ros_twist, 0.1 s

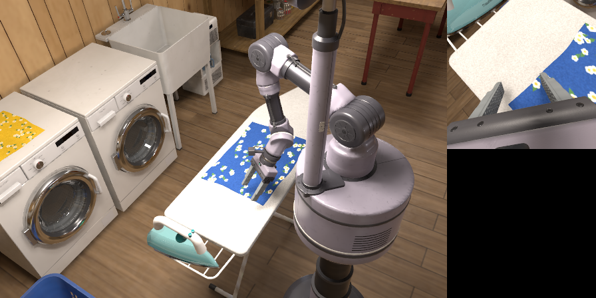R 246 268 942, -7 50 -86, 98 17 2, 75. Camera -761 487 2137, 72 -10 -68, -21 -97 -8

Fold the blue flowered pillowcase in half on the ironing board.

twist: {linear: {x: 0.036, y: -0.094, z: -0.029}, angular: {x: -0.24, y: 0.04, z: -0.53}}
gripper: {position: 0.075}
